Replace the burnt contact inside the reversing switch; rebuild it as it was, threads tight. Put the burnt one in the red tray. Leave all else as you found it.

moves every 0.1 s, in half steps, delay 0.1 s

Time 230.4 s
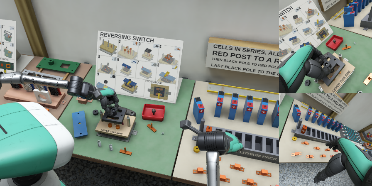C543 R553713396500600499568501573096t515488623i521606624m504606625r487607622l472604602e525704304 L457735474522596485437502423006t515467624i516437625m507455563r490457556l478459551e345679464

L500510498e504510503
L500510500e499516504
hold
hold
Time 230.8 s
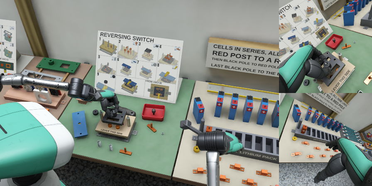C543 R553713396500600499568501573096t515488623i521606624m504606625r487607622l472604602e525704304 L457738474522596485437502423006t515467624i516437625m507455563r490457556l478459551e345681464

hold
hold
hold
L500500500500502500500
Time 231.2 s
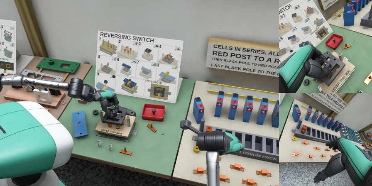C543 R553713396500600499568501573096t515488623i521606624m504606625r487607622l472604602e525703304 L457738474522596485437502423006t516467624i516437625m507455563r490457556l478459551e345682464

L500502500500506502500
L500504500
L500506500
L500508500
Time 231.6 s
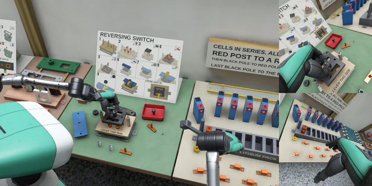C543 R553713396500600499568501573096t515488623i521606624m504606625r487607622l472604602e525703304 L457738474520597484435501424006t516467624i516437625m507455563r490457556l478459551e346682465

L498510500
L498510498
L500510498
L500510500
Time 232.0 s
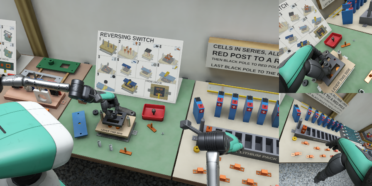C543 R553713396500600499568501573096t515488623i521606624m504606625r487607622l472604602e525703304 L457741474520597484435501424006t516467624i516437625m507455563r490457556l478459551e346682465

L500510500
L498508500
L500508500
L500508500
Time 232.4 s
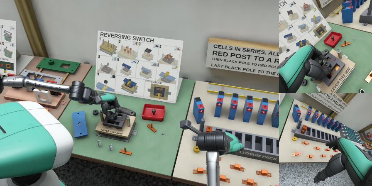C543 R553713396500600499568501573096t515488623i521606624m504606625r487607622l472604602e525703304 L457743474520597484435501424006t516467624i516437625m507455563r490457556l478459551e346683465

L500508500
hold
L498502500
hold
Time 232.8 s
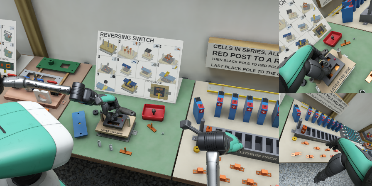C543 R553713396500600499568500573096t515488623i521606624m504606625r487607622l472604602e525703304 L457744474520597484435502424006t516467624i516437625m507455563r490457556l478459551e346683465

hold
L500502498t501487496i502513496
Lt500496499i500505499
L500500500t500501500i500499500
L500500500t500501500i500499500
Lt500502500i500498500
Lt500502500i500498500
Lt500503500i500497500
Lt500504500i500498500m500500502r500501501l500501501
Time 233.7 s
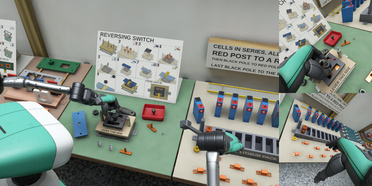C543 R553713396500600499568501573096t515488623i521606624m504606625r487607622l472604602e525703304 L457744474520597484435501424011t516470625i515434625m507455563r490457556l478459551e346684465

Li500499500m500501506r500501502l501503503
Lr500502506l501502505
Lr500501504
Lm500500502r500503504
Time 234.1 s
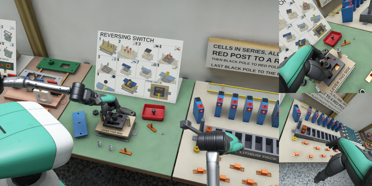C543 R553713396500600499568500573096t515488623i521606624m504606625r487607622l472604602e525703304 L457744474520597484435501424014t515473625i515432625m507456568r490459560l479461555e346684465

L500494500m500500502r500501505l500499503
L500478500m500500502
L502460498m500500502r500499503l500500503
L516450499502494502500m500500502e520470501
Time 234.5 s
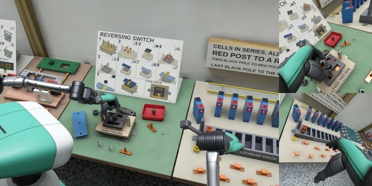C543 R553713396500600499568501573096t515488623i521606624m504606625r487607622l472604602e525703304 L457741474520597484435501424014t515474625i515432625m507457570r490460565l478460558e346683465

L537450498501484506500m500500502e551460510
L563466498502462512500m500500502e601446516
L584484497503442519500m500500502e654436511
L596494497507430521500e683438496
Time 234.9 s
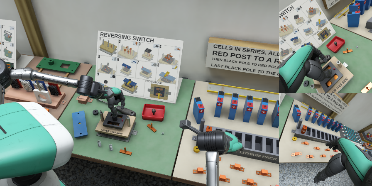C543 R553713396500600499568500573096t515488623i521606624m504606625r487607622l472604602e525703304 L464733474518597487445499417014t515474625i515432625m507457572r490460566l478461559e356676467

L596494497507428521500e691458474
L584498495507428521500e677478458
L570508495507432519500e658500449
L565520497506448515500
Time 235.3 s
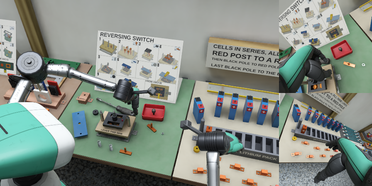C543 R553713396500600499568501573096t515488623i521606624m504606625r487607622l472604602e525704305 L483733473507600497492497400014t515474625i515432625m507457574r490460566l478461559e393667463

L563540498504466511500
L551564498
L535576500502496500500
L516570503
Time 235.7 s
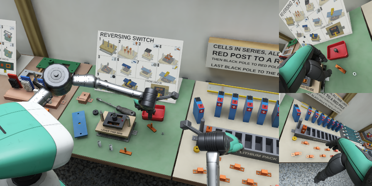C543 R553713396500600499568501573096t515488623i521606624m504606625r487607622l472604602e525703304 L496743472499600500520500402014t516474625i515432625m507457574r490460566l478461559e417673454

L506550503e515524496
L500526500e504508499
Le502502500
hold
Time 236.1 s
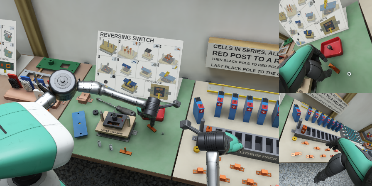C543 R553713396500600499568501573096t515488623i521606624m504606625r487607622l472604602e525703304 L497752472500600500520500402014t515474625i515432625m507457574r490460566l478461559e420679453

hold
hold
hold
L500512500500502500500t500499500i500502500
L500524500500504500500t500494499i500505499e496528510
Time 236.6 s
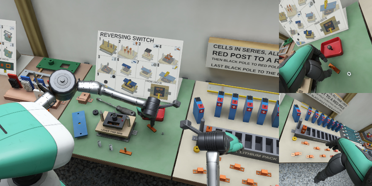C543 R553713396500600499568500573096t515488623i521606624m504606625r487607622l472604602e525704304 L497752472500600500520500402014t515474625i515432625m507457574r490460566l478461559e420679453

L500530500500504500500t500497500i500502500
L500528500t500497499i500502499
L500518500t500492498i501508498m500500498r500500498l501500499
Lt500499500i500501500m499500501r500500501l501500500
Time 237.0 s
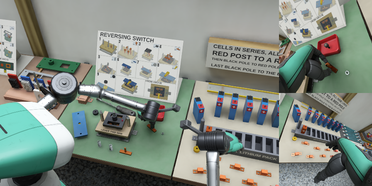C543 R553713397500600499568501573096t515488623i521606624m504606625r487607622l472604602e525704304 L497758472500600500518500402008t516469624i516436625m507457574r490460566l478461559e420684454

Lt500495499i500505499m500500499r500500499l500500499
Lt499504501i499497501m500500501r500500501l500500501
Lt500499500i500501500r500500499l500500501
Lt500499501i500500501r500500501
L500498502t500497501i500502501
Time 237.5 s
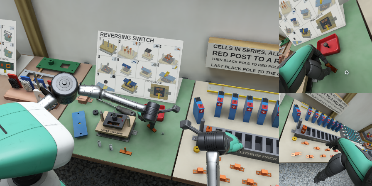C543 R553713396500600499568501573096t515488623i521606624m504606625r487607622l472604602e525704304 L497758472500600500518500402004t515467624i516438625m507457573r490460565l479461559e420685454

Lt500497501i500502501
Lt499496500i500504500
Lt500494500i501506500
Lt500494500i501506500
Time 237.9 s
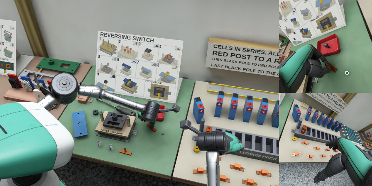C543 R553713396500600499568501573096t515488623i521606624m504606625r487607622l472604602e525704304 L497758472500600500518500402000t515463625i516441626m507457574r490460566l479461560e420685454

Lt500497499i500503499
Lt501493497i501507497m500500498r500500498l500500498
Lt501491496i501509496m500500497r500500497l501500497
Lt501489497i502510497m500500497
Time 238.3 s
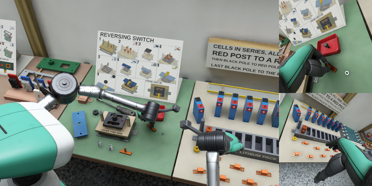C543 R553713396500600499568501573096t515488623i521606624m504606625r487607622l472604602e525704304 L497758472500600500518500402000t515462625i516443626m507457573r490460565l479461559e420685454

Lm500500497r500500497l501499497
Lt501490497m500500497r500500497
L498498500t501494498i501506498m500500497r500500497l500500498
L498484500m500500497r500499497l500500498
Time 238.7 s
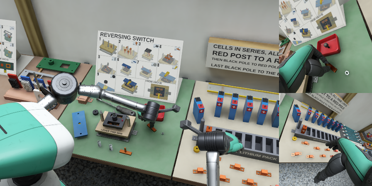C543 R553713396500600499568500573096t515488623i521606624m504606625r487607622l472604602e525704304 L497758472500600500518500402000t515461625i516443626m507457569r490460561l479460555e420685454

L498464500m500499498
L492436499r499499499
L482416497e474452508
L462406494500498500500m500500501r500500501l500500501e459442514
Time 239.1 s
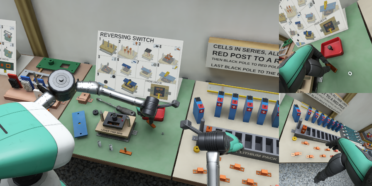C543 R553713396500600499568501573096t515488623i521606624m504606625r487607622l472604602e525704304 L496749472500600500518500402000t515462625i516443626m507456566r490459559l479460554e418681455

L443410491498492500500t501493498i501507498e448448518
L425424490498468500500t501492498i501508498r500499500l500499500e449456516
L414436490500446502500t501491497i501509497m500500499r500499499l500499499e462464508
L407450489500436502500t501490497i501510497m500500498r500499498l500499498e468456499
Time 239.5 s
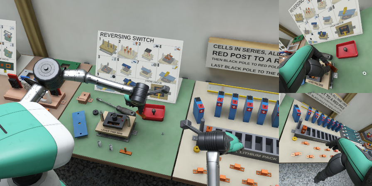C543 R553713397500600499568501573096t515488623i521606624m504606625r487607622l472604602e525703304 L484732471501600500532500405000t515461625i516443626m507456567r490459560l478459554e408670458

L403462488500440502500m500500497r500499498e459444493
L405480488498448502500r499499498l500500498e453458500
L413502490498458502500m500499498r499499498e457468501
L432540493498474502500e471488505
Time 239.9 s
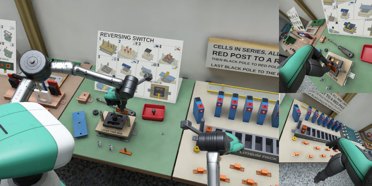C543 R553713396500600499568501573096t515488623i521606624m504606625r487607622l472604602e525704304 L465726468501600500565500424000t515461625i516443626m507456564r490457557l478459552e399661458

L454566495e487506508
L478568496t501491497i501509497
L492552499500500502500
L498526500t501490497
